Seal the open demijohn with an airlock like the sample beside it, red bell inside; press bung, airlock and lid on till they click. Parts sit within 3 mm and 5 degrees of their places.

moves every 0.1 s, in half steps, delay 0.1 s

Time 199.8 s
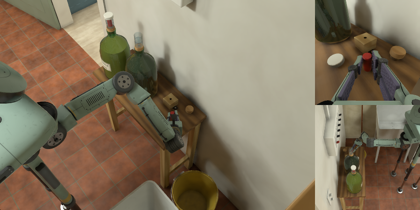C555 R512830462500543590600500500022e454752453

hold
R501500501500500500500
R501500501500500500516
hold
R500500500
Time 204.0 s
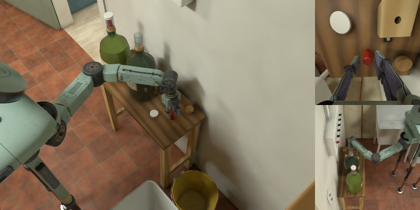C555 R511827465507599491580500560034e417766479

hold
hold
hold
R497470505500496500500
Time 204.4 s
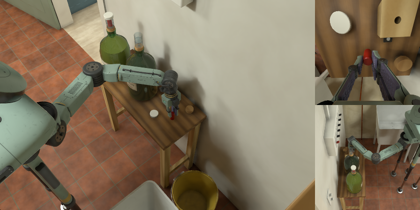C555 R511827465507599491580500560021e417766479

R494440508501490501500
R489412515503480503500
R486402520504472504500
R484396525502468506500
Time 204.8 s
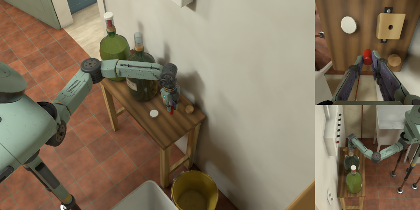C555 R510814467506600493574500568021e416761480

R483390523501468504500e491438502
R484388522500468503500e492436499
R485386519500468503500e496440496
R486386518499470501500e495442494
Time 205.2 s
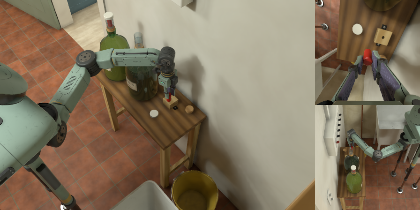C555 R506791472506600495556501583021e414749480

R488390516499470499500e493440493
R489390518499472499500e494442490
R487390519497472497500e495444488
R486390520499470496500e494444487
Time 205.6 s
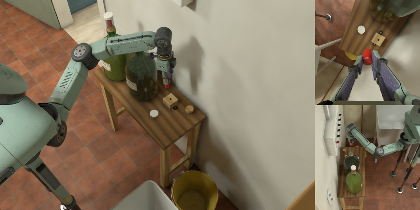C555 R503767476507600496537501593021e413737479

R481392524499470496500e492446485
R478394527499470496500e490444482
R472398532499470496500e487444482
R465400542500468497500e484446482
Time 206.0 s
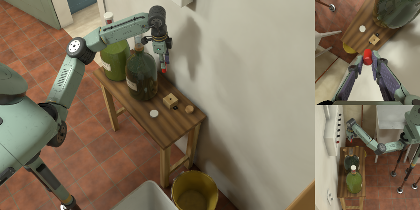C555 R499745481512599497516502599021e412725476

R459406550500466497500e484450482
R450418558501466499500e478456484
R441430566501466499500e475462487
R434446574501468501500e474468488
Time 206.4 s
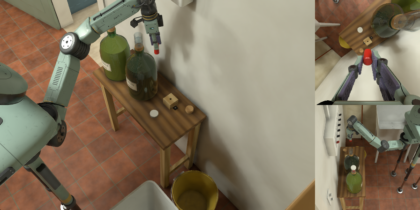C555 R490726492514599500492502600021e408715472

R434460577503470503500e475468487
R433472575501472504500e475470487
R435482571501474504500e477476489
R453502552500482503500e477492499
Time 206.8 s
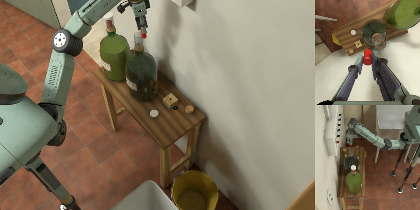C555 R475718507512599503470501595021e403708470

R472516532501488501500
R488516516
R495506507501498501500
R500500500
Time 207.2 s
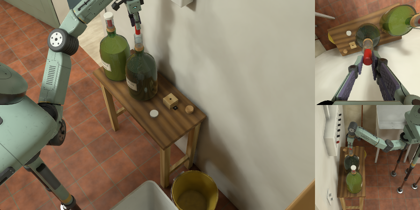C555 R470720513511599504463500593021e399707470

hold
hold
hold
R500512500
R499522499
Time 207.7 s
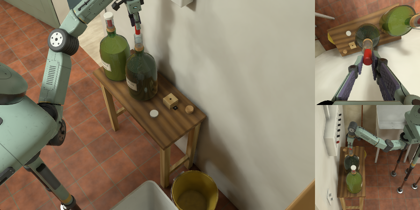C555 R470720513510599504463500593021e399707470

R500530500
R500532500
R499532501
R499530501
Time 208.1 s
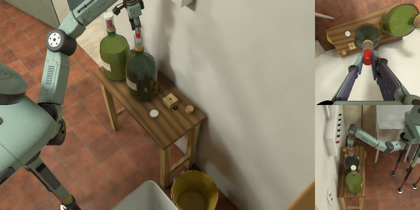C555 R470726513510599504463500593021e395710473

R500522503
R500512500
R500506500
hold
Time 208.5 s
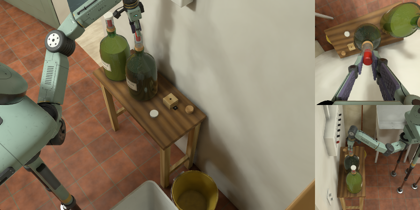C555 R470730514510599504463500593021e393713474

hold
hold
R499500499500500500510
R499500499500500500504
R500500500
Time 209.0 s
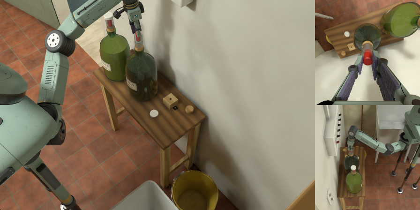C555 R470731514510599504463500593022e393713474

R501498501
R500496500
R500492500
R500490500
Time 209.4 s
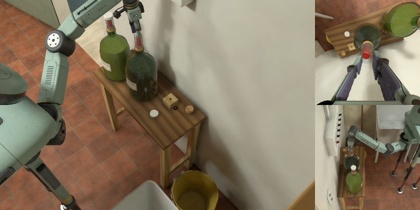C555 R470730514510599504463500593025e393713474

R500492500
hold
hold
hold
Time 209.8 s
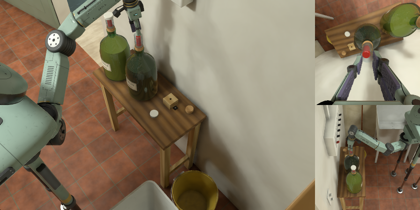C555 R470729514510599504463500593025e394712474

R496502514497500505521
R490506528495500512500e539492490
R489508533495500515500e549488483
R491506529496500514500e544484480
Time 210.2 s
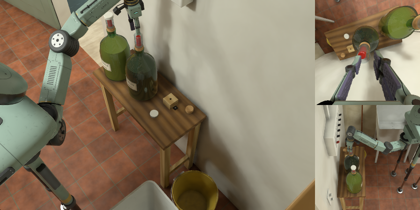C555 R468730517505600501463501593035e398712473

R493512517e520488490
R498518507500500503500
R499520501
R500512500
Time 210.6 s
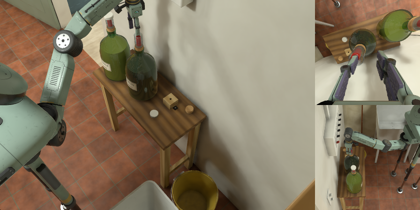C555 R467732520500600500463500593046e403710471

R500504503
hold
R500502506
R500502506
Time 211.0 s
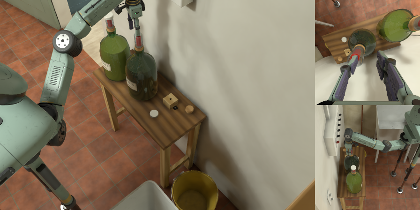C555 R467733521500600500463500593046e402711472

hold
hold
R501496501
R501490501
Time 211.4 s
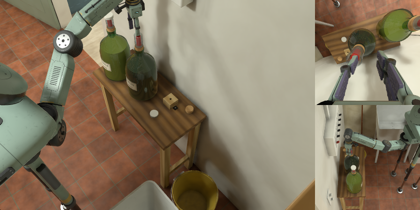C555 R467733521500600500463500593046e402711472

R500482500
R500480494
R510486469
R520492447e480486496
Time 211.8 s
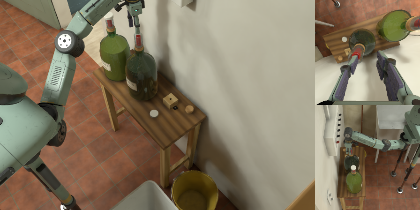C555 R467730521500600500463500593046e405710470

R515496457
hold
hold
hold
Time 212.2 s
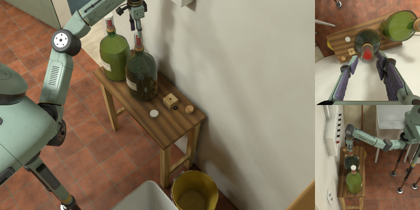C555 R470729514500600500463500593046e402708470

hold
hold
R508490479500502497529
R515480457502502496500
R524480431502502493500
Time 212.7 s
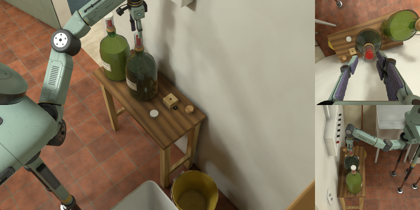C555 R471728511501600500464501593048e401708470

R531492417502502493500e473486494
R535516410500504494500e478502506
R537538409500504494500e482522519
R533564420499502496500
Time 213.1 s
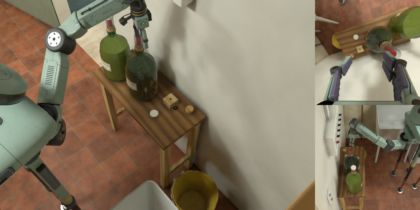C555 R478728494505600502466500594075e397706469

R527582436
R521596452496500501500
R518604463e497538521
R516608470497500503500e497538518
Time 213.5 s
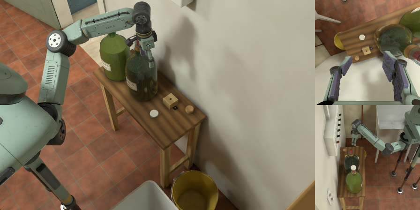C555 R483745481506600501466501594075e394713474

R513608475497498503500e502542520
R510606481496498504500e504544520
R508608485497498505500e507544517
R507608486e509544516
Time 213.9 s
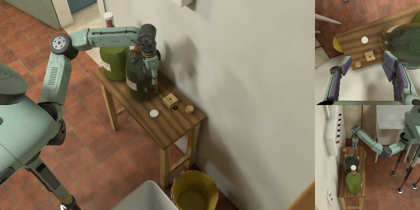C555 R486769477503600499465502594075e394721478

R507608486500500503500e508546515
R505608488498498504500e512548513
R505610488498498504500e513550512
R504610489500498503500e509548510
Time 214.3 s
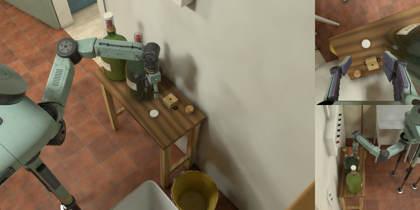C555 R487791474500600498464501593075e397731481

R499610487e508546509
R498606489501500499500
R498602491503500497500
R498590494
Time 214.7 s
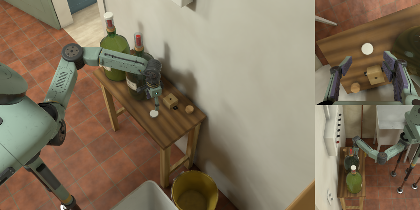C555 R487815471499600499463501593075e399741483

R499566499e503530503
R500536500
hold
R500500500
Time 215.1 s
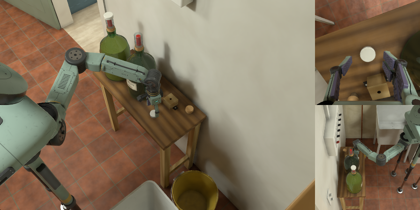C555 R487826471500600500463500593075e399749484

hold
R499504501500500500488
R499524501
R500546500
R500548500
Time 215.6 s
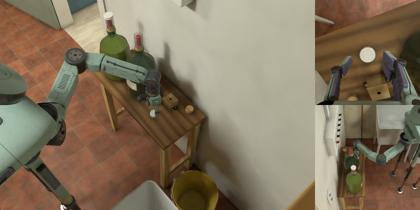C555 R487828471500600500463500593071e399750484

R500536500
R500518500
hold
hold
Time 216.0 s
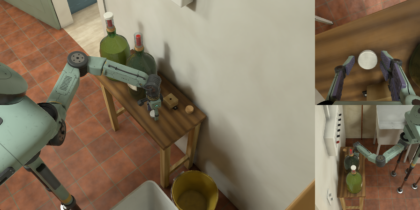C555 R487836471500600500463500593063e400755484

hold
R501498501500500500460
R501500501500500500460
R500500500500500500460e500494500
R499500499500500500460e500494500
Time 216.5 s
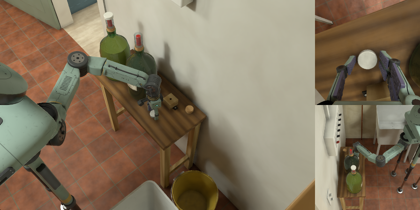C555 R487836471500600500463500593054e400755484

R500500500500500500460e500496500
R500502500500500500490
R500500500500500500490
R500500500500500500490
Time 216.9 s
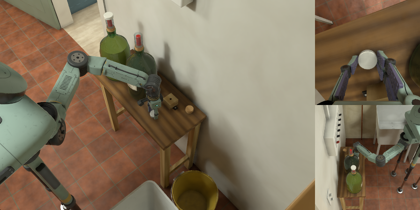C555 R487836471500600500463500593046e400754484

hold
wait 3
R500472500
R500440503
R499412508e493450498
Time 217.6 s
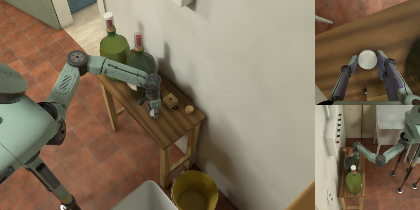C555 R487832471500600500463500593045e400753484

R498400513
R500394518
R500394521
R500392521e495446491
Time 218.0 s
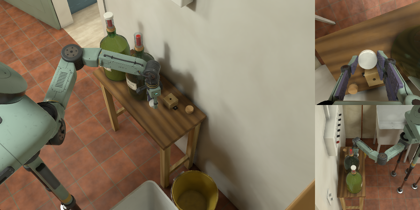C555 R487811474500600500463500593045e397743484

R499394520501500499500e494444490
R499390517503500497500e489444488
R499392514502500496500e489452488
R499394511500500494500e489456488
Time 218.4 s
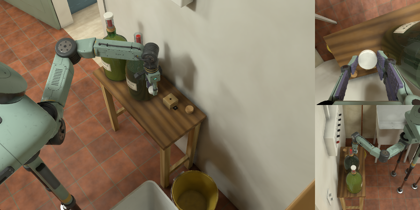C555 R486788478502600501463500593045e395732482

R498394510500500494500e491456487
R496392511503500495500e492456485
R495392512503500495500e495456483
R493392517502500493500e495458483
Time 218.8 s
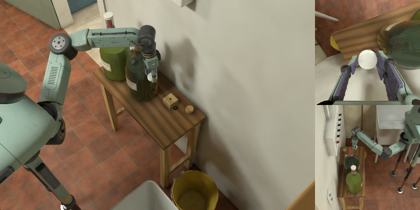C555 R486766480506600502463500593045e393722479

R493396519e498460480
R490394525502498496500e503458479
R487398530e506462479
R480404544e508466479
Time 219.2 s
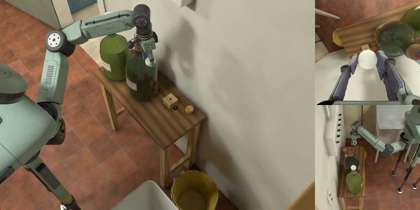C555 R484743485510599503463501593045e393714475

R472414556499500501500e513470481
R467436572498500504500e521478484
R461452585498500510500e531484486
R460478588498500513500e536494490
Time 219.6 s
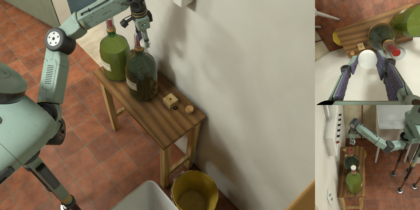C555 R478727498508600502463502593045e396707471

R462498581498500513500e532496491
R471516563501500510500e519502497
R482526540501500507500e505508503
R493524519
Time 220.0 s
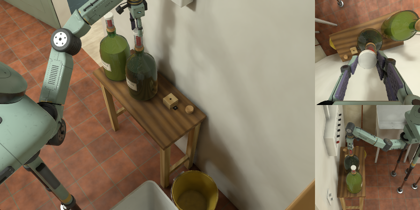C555 R471726512501600500463501593045e402707470

hold
hold
hold
R500504500
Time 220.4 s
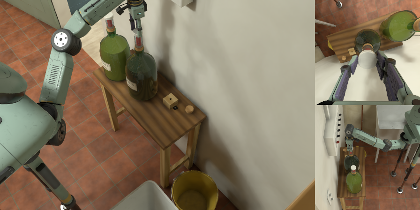C555 R470729514500600500463500593045e402708470

R500508500
R500514500
R499516501
R499510501
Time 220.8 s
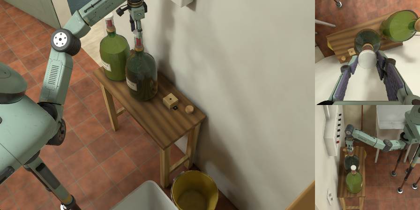C555 R470731514500600500463500593045e401708471

hold
hold
hold
R500506500
R500512500
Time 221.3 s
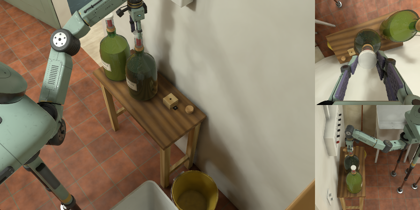C555 R470731514500600500463500593045e400709472

R500516500
R500516500
hold
hold
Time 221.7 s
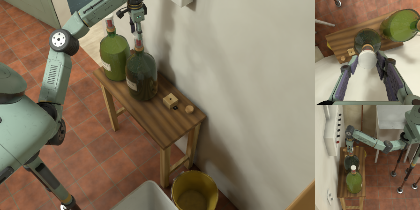C555 R470733513500600500463500593045e399710472

R501510501
R501504501
hold
hold
R500504500500500500525
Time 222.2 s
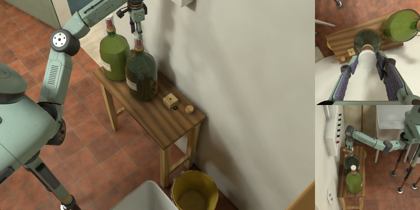C555 R470733514500600500463500593045e400710472

hold
hold
hold
hold
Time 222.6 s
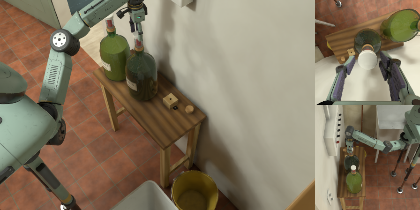C555 R470733514500600500463500593064e399710472

hold
R500496500
R495480497
R488464489
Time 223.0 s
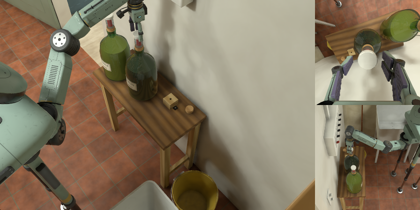C555 R470733514500600500463500593071e399710472

R472458477
R454462463e445470490
R438472451e418472489
R431482443e410480492
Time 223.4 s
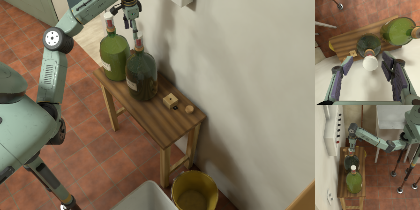C555 R463725508500600500463500593071e394706470

R437492449
R449496460
R472498477
R489500491
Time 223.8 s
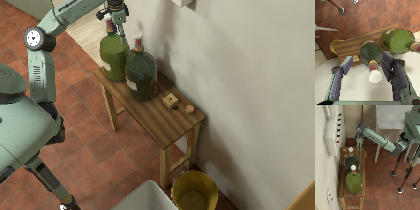C555 R451723498500600501463499593071e377703469

hold
hold
hold
hold
